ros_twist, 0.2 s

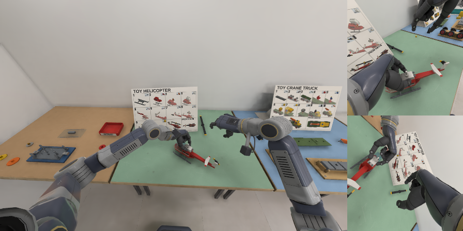R 519 -201 172, 41 -2 -91, 54 81 23, 38, tips 15 10 125, 15 83 125, 7 44 74, -10 40 66, -21 39 59. L 483 -53 85, -24 -45 -86, -85 52 -3, 11, tips 16 -29 124, 15 -64 125, 7 -45 65, -10 -43 57, -21 -41 52. Base. Camera 119 3 602, 77 4 -64, 5 -100 0

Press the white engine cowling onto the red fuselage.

right_twist: {linear: {x: 0.000, y: 0.000, z: 0.000}, angular: {x: 0.00, y: 0.00, z: 0.00}}
right_gripper: {position: 0.029}
right_thumb: {thumb_x: 0.004, thumb_y: 0.035, thumb_z: 0.004}
right_index: {index_x: 0.000, index_y: -0.025, index_z: 0.005}
right_middle: {middle_x: 0.000, middle_y: 0.000, middle_z: 0.000}
right_ring: {ring_x: 0.000, ring_y: 0.000, ring_z: 0.000}
right_little: {little_x: 0.000, little_y: 0.000, little_z: 0.000}
left_twist: {linear: {x: 0.000, y: 0.000, z: 0.000}, angular: {x: 0.00, y: 0.00, z: 0.00}}
left_gripper: {position: 0.000}
left_thumb: {thumb_x: 0.001, thumb_y: 0.018, thumb_z: 0.004}
left_index: {index_x: -0.004, index_y: -0.018, index_z: 0.004}
left_middle: {middle_x: 0.000, middle_y: 0.000, middle_z: 0.000}
left_ring: {ring_x: 0.000, ring_y: 0.000, ring_z: 0.000}
left_little: {little_x: 0.000, little_y: 0.000, little_z: 0.000}
cmd_vel: {linear: {x: 0.000, y: 0.000}, angular: {z: 0.00}}
